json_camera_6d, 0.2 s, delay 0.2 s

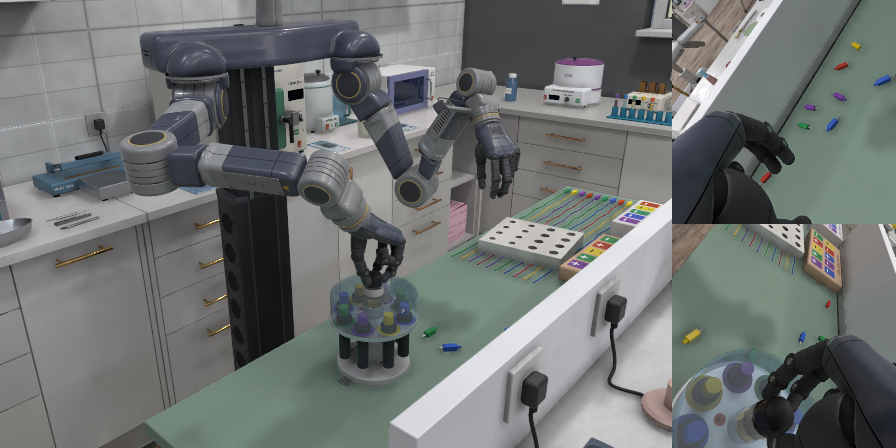R 68 92 1073, 1 93 37, 82 -22 52, 18, tips 10 27 123, 30 59 125, 5 61 124, -10 40 61, -21 40 55. L 337 -80 1322, 3 93 37, -28 -35 89, 46, tips 15 -16 125, 24 -77 126, 6 -77 126, -10 -40 66, -21 -39 60. Base. Camera 677, -2 -93 -38
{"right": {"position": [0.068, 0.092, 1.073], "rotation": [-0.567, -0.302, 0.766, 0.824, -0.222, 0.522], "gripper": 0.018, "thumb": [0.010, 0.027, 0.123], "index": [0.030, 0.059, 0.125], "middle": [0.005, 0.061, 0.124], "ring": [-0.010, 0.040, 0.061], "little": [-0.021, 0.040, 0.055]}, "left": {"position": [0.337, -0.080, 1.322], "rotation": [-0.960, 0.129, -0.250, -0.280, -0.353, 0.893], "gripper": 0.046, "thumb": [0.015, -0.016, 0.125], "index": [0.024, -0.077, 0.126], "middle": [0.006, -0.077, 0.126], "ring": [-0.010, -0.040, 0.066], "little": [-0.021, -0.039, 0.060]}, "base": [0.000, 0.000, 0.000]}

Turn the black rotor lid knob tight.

{"right": {"position": [0.067, 0.091, 1.072], "rotation": [0.052, -0.379, 0.924, 0.998, 0.003, -0.055], "gripper": 0.004, "thumb": [0.023, 0.067, 0.105], "index": [0.020, 0.039, 0.116], "middle": [0.005, 0.043, 0.115], "ring": [-0.010, 0.041, 0.057], "little": [-0.021, 0.041, 0.052]}, "left": {"position": [0.337, -0.080, 1.322], "rotation": [-0.959, 0.130, -0.250, -0.280, -0.353, 0.893], "gripper": 0.047, "thumb": [0.015, -0.016, 0.125], "index": [0.024, -0.077, 0.126], "middle": [0.006, -0.077, 0.126], "ring": [-0.010, -0.040, 0.065], "little": [-0.021, -0.039, 0.060]}, "base": [0.000, 0.000, 0.000]}
